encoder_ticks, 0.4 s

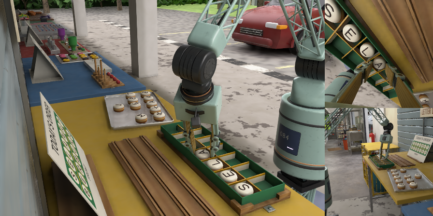R joints -19 42 95 -12 66 -20, 711 167 51, -30 -30 -91, 71 -70 0, 54. Torso joints 24. Camera 1198 912 532, -39 -85 -36, -91 42 -1
1833,2531,3124,1916,2797,1824,54,24

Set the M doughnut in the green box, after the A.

1838,2512,3113,1919,2827,1818,54,24
